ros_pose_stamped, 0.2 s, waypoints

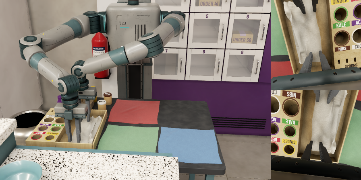R 678 -249 22, 0 0 -100, 8 100 0, 28. L 505 -235 22, 1 0 -100, -8 -100 0, 28. Base. Camera 1724 40 731, -91 -2 -41, -2 100 -1
right_pose: {position: {x: 0.6785, y: -0.2491, z: 0.0217}, orientation: {x: 0.038, y: 0.999, z: -0.002, w: 0.001}}
right_gripper: {position: 0.0277}
left_pose: {position: {x: 0.5049, y: -0.2352, z: 0.0219}, orientation: {x: -0.999, y: 0.039, z: -0.004, w: 0.002}}
left_gripper: {position: 0.0278}
base: {forward: 0.0000, left: 0.0000, turn_left: 0.000}

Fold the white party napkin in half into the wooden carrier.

right_pose: {position: {x: 0.6781, y: -0.2494, z: 0.0175}, orientation: {x: 0.037, y: 0.999, z: -0.002, w: 0.000}}
left_pose: {position: {x: 0.5051, y: -0.2343, z: 0.0199}, orientation: {x: -0.999, y: 0.039, z: -0.004, w: 0.003}}
left_gripper: {position: 0.0279}
